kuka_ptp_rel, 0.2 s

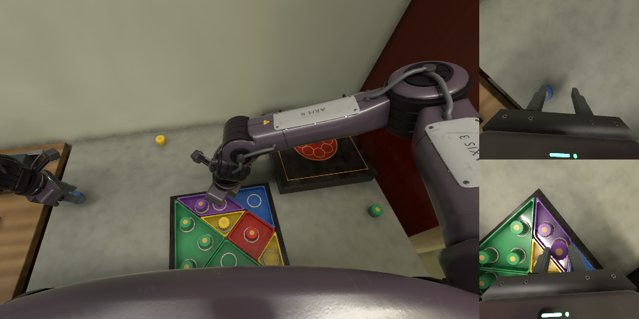R joints 86 14 -111 102 -55 -14 112, 397 58 896, 11 23 -97, 89 -45 0, 35. L joints 76 85 -106 86 -48 10 52, 422 505 866, 20 -17 -97, -65 -76 0, 50. Torso joints 801. Base. Camera 126 2 1499, 55 -2 -84, -3 -100 0

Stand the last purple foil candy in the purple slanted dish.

R: PTP_REL {A1 0.00, A2 0.09, A3 -0.02, A4 0.00, A5 0.06, A6 0.04, A7 -0.09}
R: GRIP(31.8)
L: PTP_REL {A1 0.02, A2 -0.05, A3 0.01, A4 0.03, A5 -0.05, A6 -0.06, A7 0.06}
SET_base({forward -0.3, left 0.4, turn_left -0.03})
